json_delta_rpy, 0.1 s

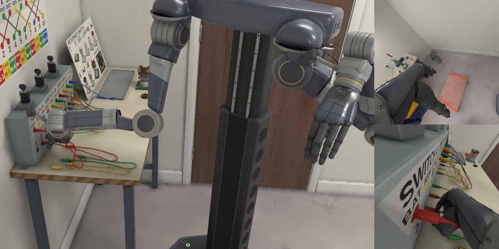R 321 -569 38, 18 -38 -91, -90 -44 0, 0, tips 17 38 105, 19 52 107, 7 45 63, -10 43 56, -22 42 51. L 263 370 405, 0 0 -100, -100 0 0, 96, tips 15 12 123, 21 -106 124, 4 -106 125, -13 -107 122, -28 -104 102. Base. Camera 1075 550 885, -72 -48 -50, -58 81 5

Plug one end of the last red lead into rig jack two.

{"right": {"position": {"x": -3.4, "y": 4.1, "z": -0.3}, "thumb": {"thumb_x": -0.8, "thumb_y": -3.0, "thumb_z": 2.3}, "index": {"index_x": -1.0, "index_y": 2.7, "index_z": 1.7}}, "left": {"position": {"x": 0.4, "y": -0.5, "z": 0.1}}}
